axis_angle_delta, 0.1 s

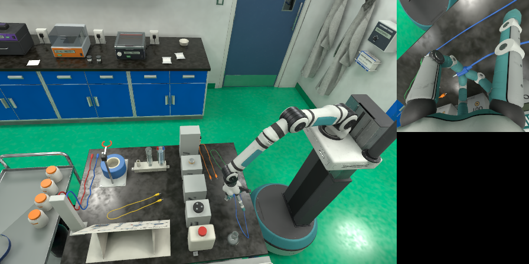R 596 169 96, -27 -2 -96, 96 6 -27, 10, tips 0 -13 131, 100 -32 140, 7 11 132, -8 10 132, -89 -29 145. Base. Camera 967 848 1330, -12 -70 -71, -99 10 8

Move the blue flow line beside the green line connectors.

position: 0.4 -3.7 -4.2; rotation: -0.04 1.00 0.09 1.3; gripper: 0.0; thumb: 0.0 0.7 -0.5; index: 0.0 0.0 0.0; middle: -0.2 -0.5 -0.3; ring: 0.2 -0.5 -0.3; little: 0.0 0.0 0.0
base: 0.0 0.0 0.0
